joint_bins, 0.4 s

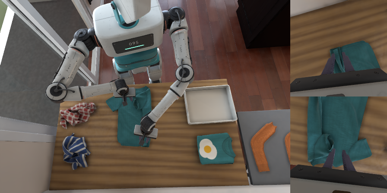R joints 96 33 -119 129 -103 67 -71, 303 -121 863, 0 0 -100, -20 -98 0, 29. L joints 84 -3 -106 54 -91 56 -143, 593 -78 861, 24 -21 -95, -40 -91 10, 30. Torso joints 402. Base. Camera 646 -7 1899, -31 0 -95, 22 97 -7

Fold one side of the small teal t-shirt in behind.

127 117 132 120 132 129 121 59 131 144 125 146 123 126 141 60 128 128 128 117
